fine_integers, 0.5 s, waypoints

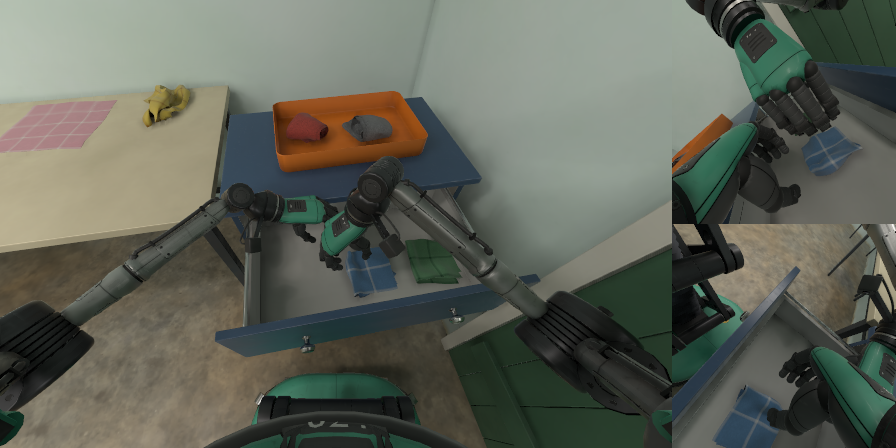R 400 -33 772, 5 -31 -95, -17 93 -31, 46, tips 15 17 125, 21 77 126, 4 77 125, -13 78 122, -28 79 109. L 483 31 742, 6 -32 -95, -17 93 -32, 46, tips 15 -17 124, 21 -77 125, 4 -78 125, -13 -78 122, -28 -80 109. Base. Head 0 45. Camera 148 0 1254, 58 0 -81, 0 -100 0
39967,-3327,77173,-2802,30679,-4920,4554,1484,1682,12475,2113,7733,12553,387,7738,12528,-1264,7774,12210,-2798,7948,10927,48277,3092,74175,-2842,30600,-5045,4575,1471,-1658,12425,2101,-7713,12519,393,-7754,12488,-1300,-7821,12177,-2753,-7954,10910,0,0,0,13,7862

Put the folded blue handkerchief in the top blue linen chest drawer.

48962,-14127,87925,-46,31491,90,4565,1495,1657,12475,2110,7738,12551,392,7705,12522,-1261,7783,12208,-2793,7966,10925,43273,6419,67999,-2941,31059,-2719,4567,1480,-1634,12426,2098,-7718,12517,396,-7760,12484,-1297,-7834,12177,-2757,-7969,10909,0,-4,0,18,7861
